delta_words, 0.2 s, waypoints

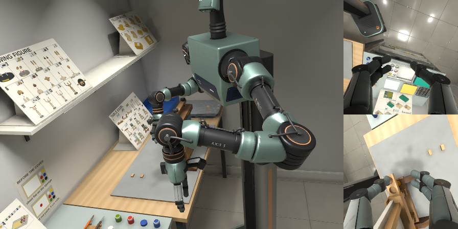R -170 765 1320, -2 95 -32, -81 17 57, 43, tips 0 -31 145, 12 29 146, -12 30 146. L -57 575 637, 0 100 0, -5 0 -100, 41, tips 0 29 145, 12 -29 147, -12 -28 146. Base. Camera 992, -6 42 90, 99 15 0

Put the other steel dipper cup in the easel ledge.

R left 4 down 6 away 28 tipnear 4 ccw 3 open 1t500500500i500500500m500500500 L right 1 tipaway 0 open 1t500500500i500500500m500500500 B500500500
